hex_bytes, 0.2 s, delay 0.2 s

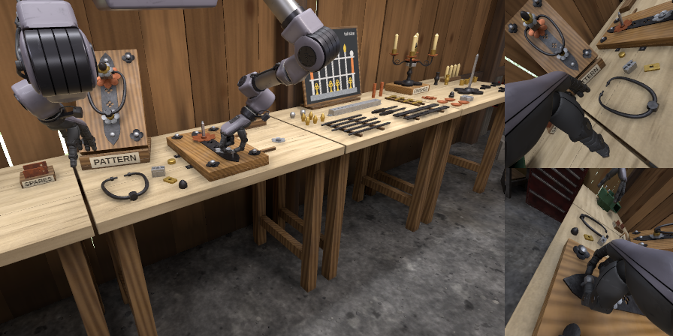R -85 447 1063, -8 100 -4, -95 -9 -30, 5, tips 14 32 108, 22 58 110, 5 45 63, -12 43 55, -28 40 51. L -493 349 850, 0 100 0, 6 0 -100, 96, tips 15 12 123, 26 -105 124, 5 -106 125, -16 -106 122, -40 -102 103. Base. Camera 1323, -1 43 90, 100 3 0

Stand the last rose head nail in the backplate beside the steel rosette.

8037FE834800800800FFF800800800800800800800800800800800800800800800800800800800800800000800800800800800800800800800800800800800800800800800800
